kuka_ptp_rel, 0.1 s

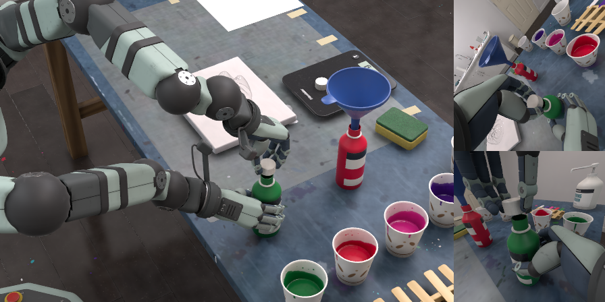R joints 102 -1 56 81 25 38 31, 631 133 74, 35 74 -58, 90 -43 0, 45, tips 14 9 105, 18 66 105, 3 67 105, -10 66 102. L joints 128 -10 29 61 62 -33 20, 632 136 169, -5 -5 -100, -67 -73 7, 22, tips 13 -20 104, 17 -55 105, 4 -54 104, -10 -49 102. Torso joints 654. Camera 849 -787 1104, -22 69 -69, 96 27 -3

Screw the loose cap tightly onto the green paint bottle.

R: GRIP(29.8)
L: PTP_REL {A1 -1.34, A2 0.01, A3 -1.17, A4 -3.13, A5 -0.42, A6 -4.01, A7 -1.87}
L: GRIP(6.7)
